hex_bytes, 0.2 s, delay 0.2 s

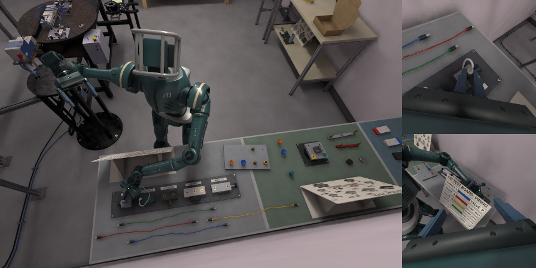R -532 738 587, 57 58 -59, -51 -32 -80, 110. L -402 1161 207, -46 70 -54, -76 0 65, 12. Base. Camera 2099, 2 88 48, 100 -3 0

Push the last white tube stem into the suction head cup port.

8008008008008008000007F3801810800800800FFB800800800
